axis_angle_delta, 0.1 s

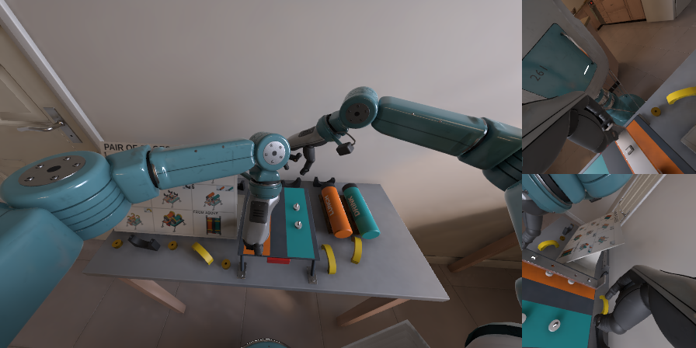R 510 -220 993, 0 0 -100, 68 74 0, 20, tips 15 23 124, 15 71 125, 6 43 74. L 361 -66 931, 15 -8 -98, 90 -39 17, 0, tips 14 -40 122, 20 -54 123, 4 -54 124. Base. Head -15 43. Camera 163 -22 1330, 71 -19 -68, -26 -96 0

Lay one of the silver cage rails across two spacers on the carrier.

right position: 0.0 0.0 0.0; gripper: 2.0; thumb: 0.0 0.0 -0.1; index: -0.1 0.1 0.0; middle: 0.0 0.0 0.0
left position: 0.0 0.0 -0.3; rotation: -0.41 -0.91 -0.01 0.3; thumb: 0.4 -3.8 -2.4; index: -0.1 2.3 -1.2; middle: 0.1 1.8 -1.1
base: 0.0 0.0 0.0
